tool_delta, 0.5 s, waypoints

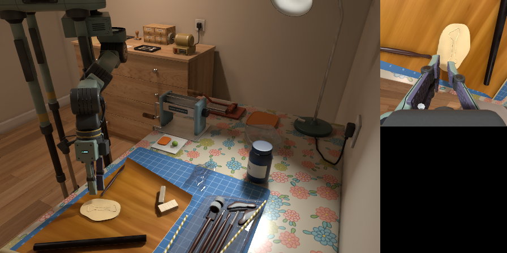R -268 525 577, 0 97 -25, 2 -25 -97, 14. Camera 582, 0 49 87, 100 -1 0

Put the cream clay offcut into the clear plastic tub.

R509491541502499502486
